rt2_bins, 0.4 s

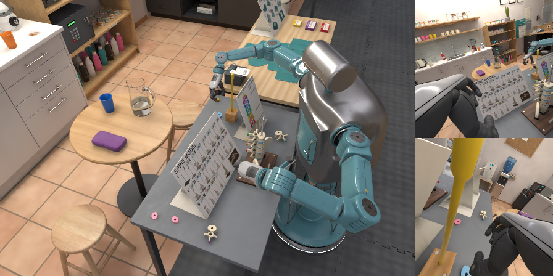R 490 -434 871, -18 21 -96, 74 67 1, 25, tips 17 19 107, 17 75 108, 6 44 74. L 488 312 1119, -21 -43 -88, -81 57 -9, 30, tips 16 -16 107, 16 -78 107, 6 -43 74. Base. Camera 691 968 1988, -6 -70 -71, -99 12 -4

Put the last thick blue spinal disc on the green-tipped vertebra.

0 133 103 62 149 147 87 186 128 128 128 128 128 128 128 128 128 128 128 128 128 128 128 176 128 128 128 128 128 128 128 128 128 128 128 128
